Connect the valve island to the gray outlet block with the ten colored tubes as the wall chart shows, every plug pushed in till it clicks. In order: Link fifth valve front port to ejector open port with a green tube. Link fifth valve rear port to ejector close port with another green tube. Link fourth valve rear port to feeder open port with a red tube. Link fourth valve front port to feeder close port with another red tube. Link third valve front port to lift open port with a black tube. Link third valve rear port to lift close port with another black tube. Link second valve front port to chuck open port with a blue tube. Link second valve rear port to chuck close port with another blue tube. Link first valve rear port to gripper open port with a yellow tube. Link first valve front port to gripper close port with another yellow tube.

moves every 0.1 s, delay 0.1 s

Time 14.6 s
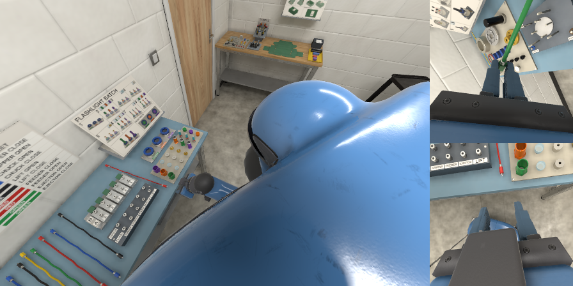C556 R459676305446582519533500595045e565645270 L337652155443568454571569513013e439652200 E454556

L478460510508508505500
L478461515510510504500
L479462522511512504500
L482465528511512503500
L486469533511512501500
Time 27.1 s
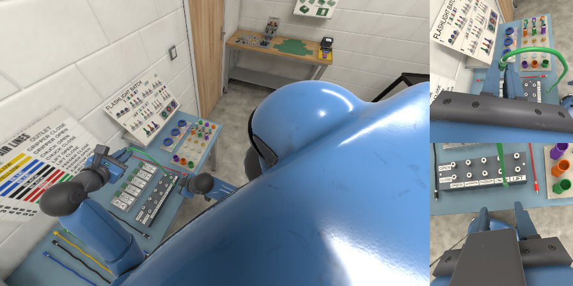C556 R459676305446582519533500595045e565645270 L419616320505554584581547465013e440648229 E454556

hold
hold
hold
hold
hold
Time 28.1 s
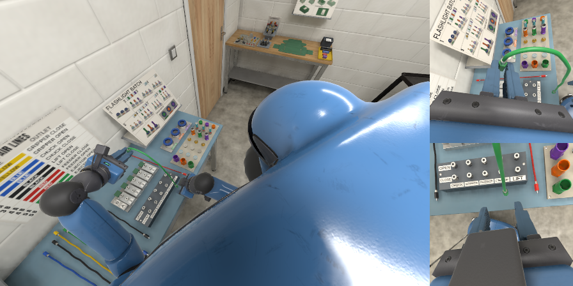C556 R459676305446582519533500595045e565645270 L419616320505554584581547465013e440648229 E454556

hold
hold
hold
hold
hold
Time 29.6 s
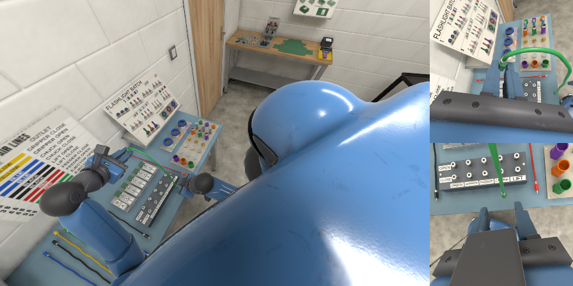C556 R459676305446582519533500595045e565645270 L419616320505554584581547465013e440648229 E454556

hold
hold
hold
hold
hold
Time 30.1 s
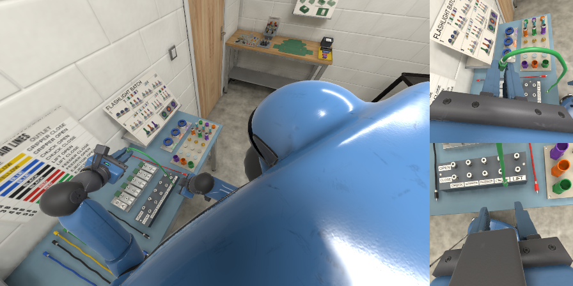C556 R459676305446582519533500595045e565645270 L419616320505554584581547465013e440648229 E454556

hold
hold
hold
hold
hold
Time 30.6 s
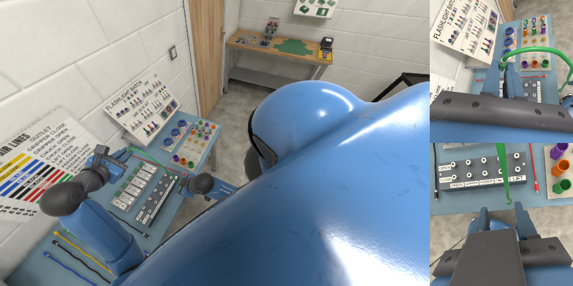C556 R459676305446582519533500595045e565645270 L419616320505554584581547465013e440648229 E454556

hold
hold
hold
hold
hold
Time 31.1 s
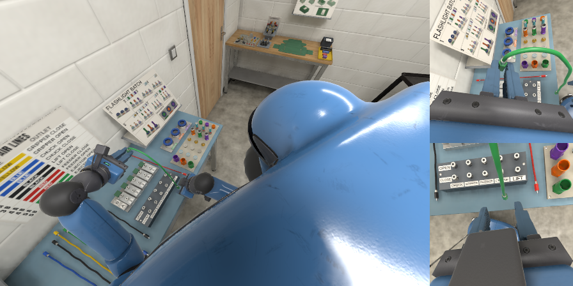C556 R459676305446582519533500595045e565645270 L419616320505554584581547465013e440648229 E454556

hold
hold
hold
hold
hold
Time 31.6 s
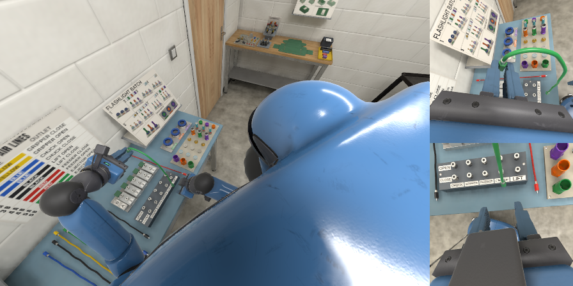C556 R459676305446582519533500595045e565645270 L419616320505554584581547465013e440648229 E454556

hold
hold
hold
hold
hold
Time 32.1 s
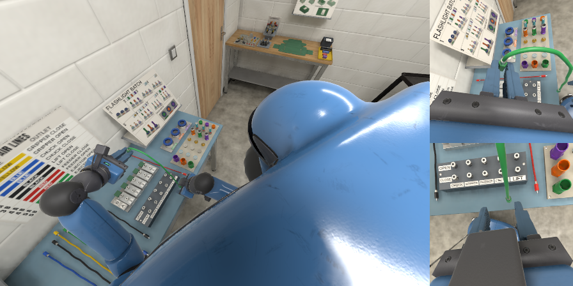C556 R459676305446582519533500595045e565645270 L419616320505554584581547465013e440648229 E454556

hold
hold
hold
hold
hold
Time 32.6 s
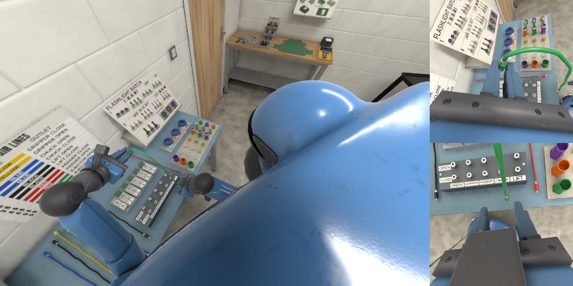C556 R459676305446582519533500595045e565645270 L419616320505554584581547465013e440648229 E454556

hold
hold
hold
hold
hold
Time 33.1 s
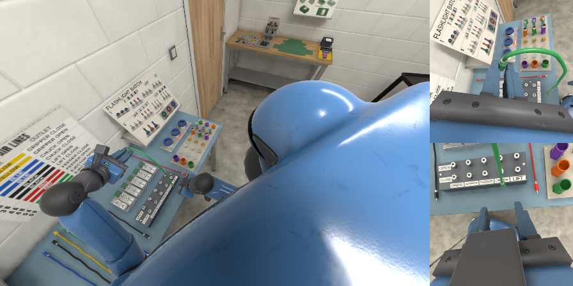C556 R459676305446582519533500595045e565645270 L419616320505554584581547465013e440648229 E454556

hold
hold
hold
hold
hold
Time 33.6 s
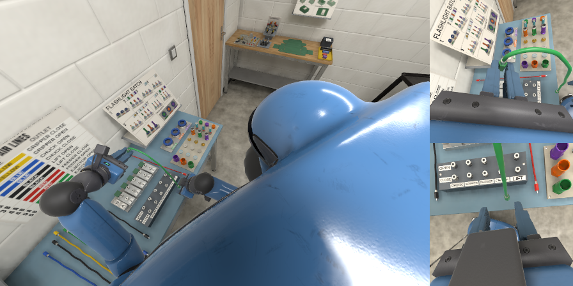C556 R459676305446582519533500595045e565645270 L419616320505554584581547465013e440648229 E454556

hold
hold
hold
hold
hold
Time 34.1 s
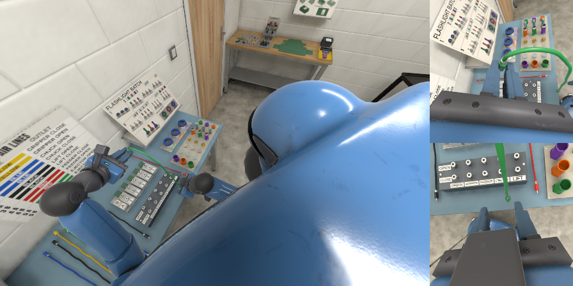C556 R459676305446582519533500595045e565645270 L419616320505554584581547465013e440648229 E454556

hold
hold
hold
hold
hold
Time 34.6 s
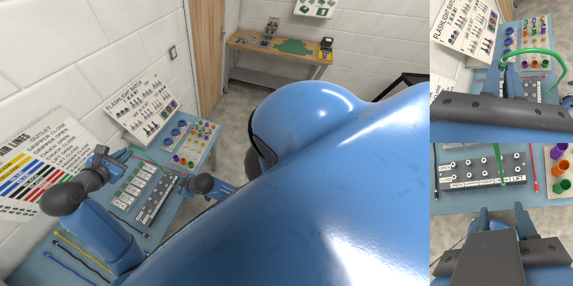C556 R459676305446582519533500595045e565645270 L419616320505554584581547465013e440648229 E454556

hold
hold
hold
hold
hold
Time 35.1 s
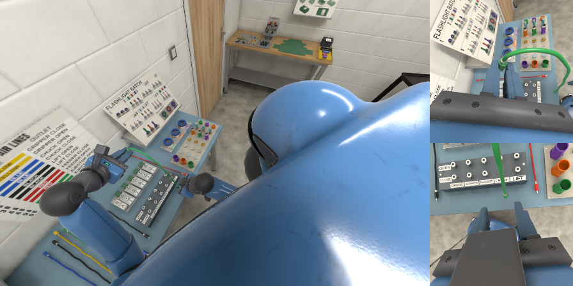C556 R459676305446582519533500595045e565645270 L419616320505554584581547465013e440648229 E454556

hold
hold
hold
hold
hold
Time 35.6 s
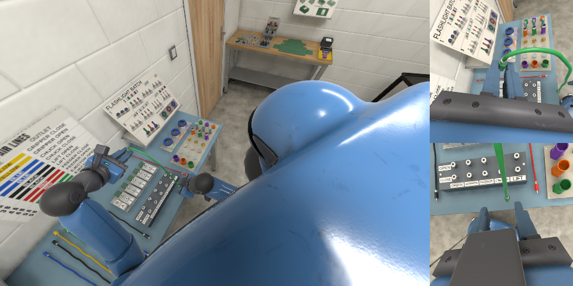C556 R459676305446582519533500595045e565645270 L419616320505554584581547465013e440648229 E454556

hold
hold
hold
hold
hold
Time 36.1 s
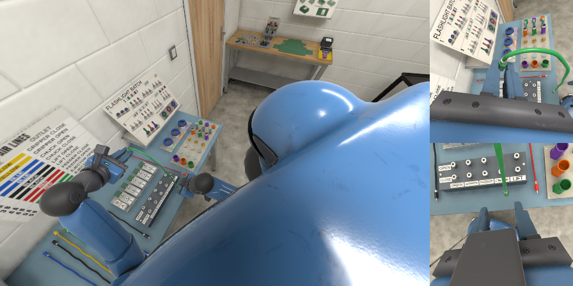C556 R459676305446582519533500595045e565645270 L419616320505554584581547465013e440648229 E454556

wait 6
R500501501
R498504502
R492514508
R486525513
R483529514501501499500
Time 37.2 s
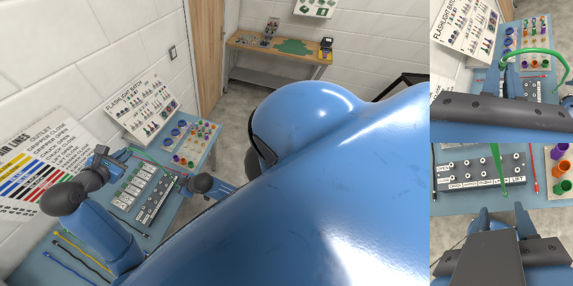C556 R458680307446582519532500595045e563646269 L419616320505554584581547465013e440648230 E454556

R483527511
R487520507
R493513504500500500460
R497507502500500501460
R499503500500500500460
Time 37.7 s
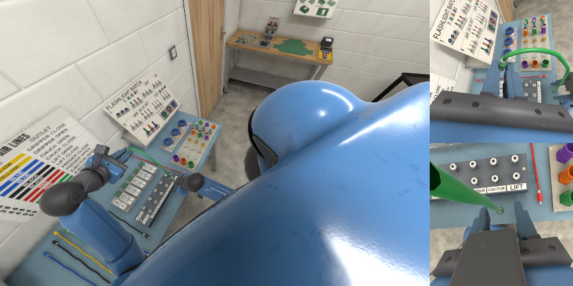C556 R450692312447582520533499594045e556649271 L419616320505554584581547465013e440648229 E454556

hold
hold
R499500500500500500469
hold
R500499500
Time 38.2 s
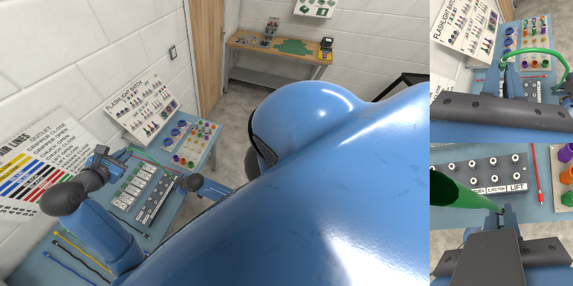C556 R449693312447582520533499594011e555649271 L419616320505554584581547465013e440648229 E454556

R501499500
hold
hold
hold
R496500501 L495511502499500498500
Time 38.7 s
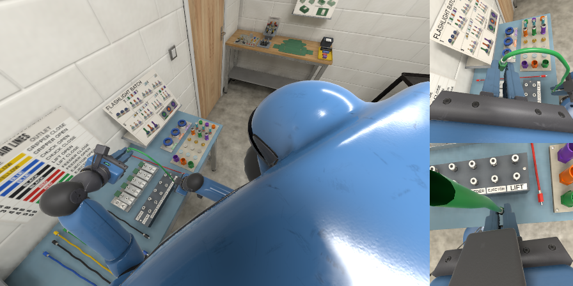C556 R450693312447582520533499594011e555649271 L419616320505554584581547465013e440648229 E454556

R492500503500500501500 L490524504498500495500
R489500504 L486533506497501493500
R488499504 L483538507496501493500
R488500504 L482542507496500492500
R486499505 L482544507496500492500
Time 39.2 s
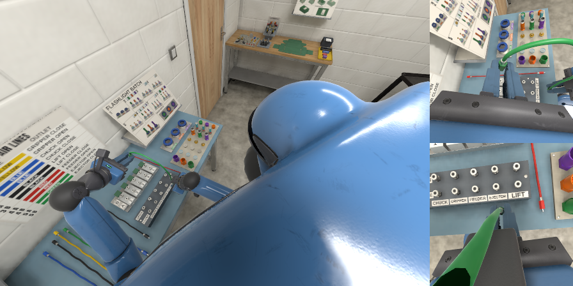C556 R445693314446582520533499594011e551650273 L413632324512558581585536461013e440649226 E454556

R485499505 L482544506497500492500
R484500505500500501500 L483544506497500492500
R483500506 L484544507497500492500
R482500506 L484544508497500492500
R483500506499499500500 L484545507497499492500
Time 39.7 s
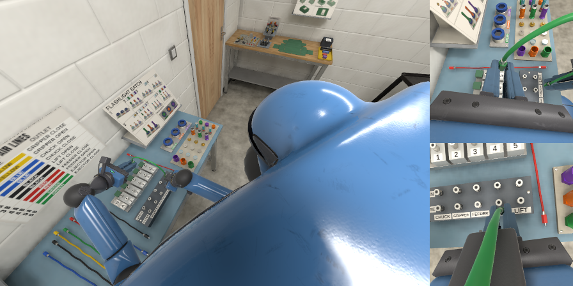C556 R435693317445581520533499594011e543652276 L403657328522560577589519459013e438649224 E454556

R484500506 L485545505496499492500
R485501505 L486545504496499492500
R486503504 L488545504496499493500
R488504504 L493543509497499495500
R490504504 L498540514499499496500
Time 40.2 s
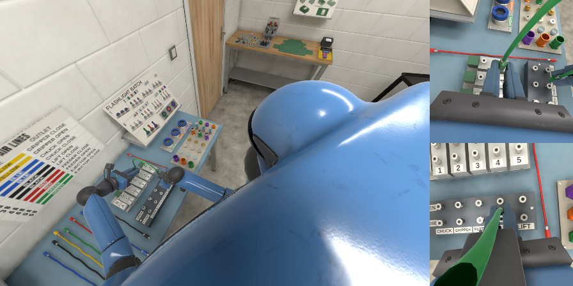C556 R427694320445582519532500595011e534653280 L395683331531561573591503459013e432647228 E454556

R491504503 L502534514
R493504503 L504526512
R496502502 L503514507
L501504502500500500500
hold
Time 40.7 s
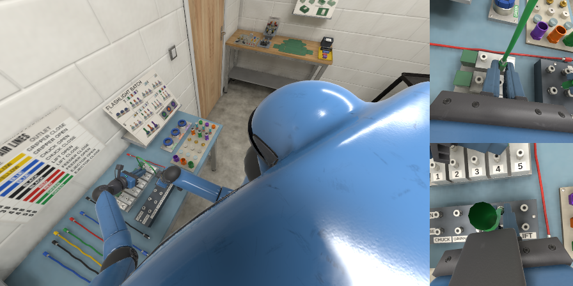C556 R423696322445582518532500595011e530653281 L396697337532560573592500460013e428643234 E454556

hold
hold
hold
R499501499 L501500501
R498503498 L503500504
R497505498500501501500 L506502510
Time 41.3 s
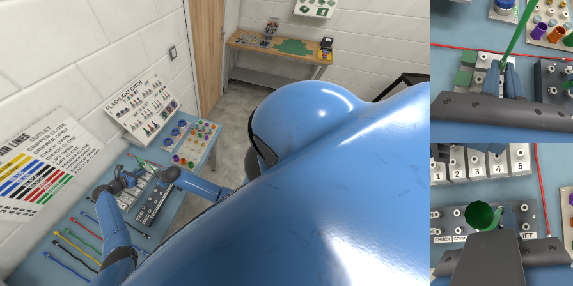C556 R423697321445582518532500595011e530653281 L396697337532560573592500460013e428643235 E454556

R498506498 L509504515499500500500
R499505498 L508505513
R500504499 L504505508
L502504503
L501503501
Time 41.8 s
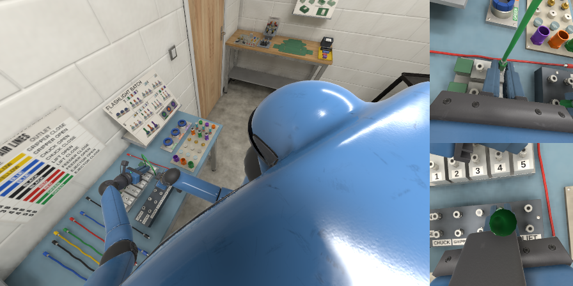C556 R422699321445581519533501594011e529653281 L399699343532561573592499460013e427641239 E454556

R500502500 L501504500
R500505500 L500506499
R499507500 L500507500
R500509500 L500509499
R500511500 L500511500
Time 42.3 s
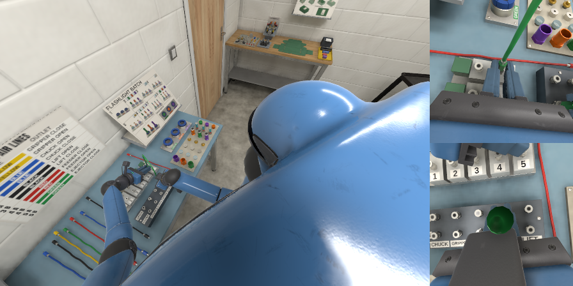C556 R421701321444581520533500594011e529653282 L400702344532560573592499460013e426640241 E454556

R499513500 L500513500
hold
R499510500
hold
hold
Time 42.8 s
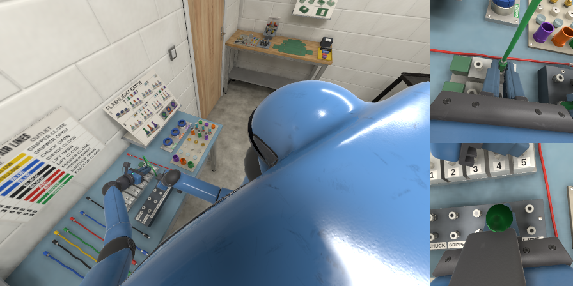C556 R421703322444580520533500594011e528653282 L399703344532559574592500460013e425640242 E454556

R500503500500500499500 L500503500499500500500
R500499500500500500500 L501499500
R500498500 L501498500
hold
hold
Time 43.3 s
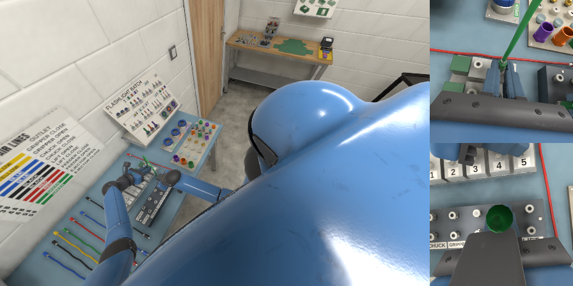C556 R422702321444580520533500594011e530653281 L400703343533560573592499460013e427640240 E454556

hold
hold
R500496499
hold
hold
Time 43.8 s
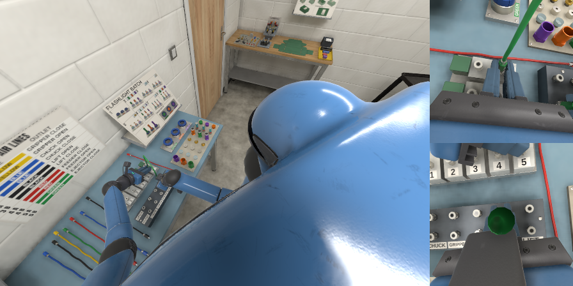C556 R422702321444581520533500594011e530653281 L400703343532560573592499460013e427640240 E454556

E507500
E527500
R500496499 E558499
E591499
E619498
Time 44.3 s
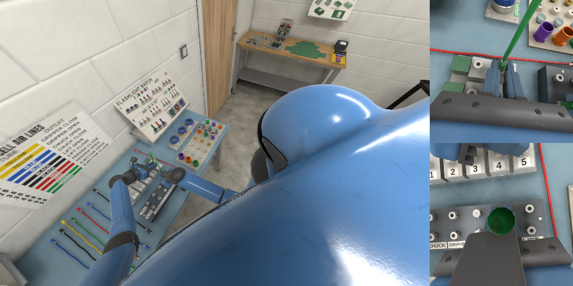C556 R431702328447581525543500590011e534653278 L412703353540561569587499451013e428640248 E460556

E637498
E645498
L500498499 E641498
E625498
E599499
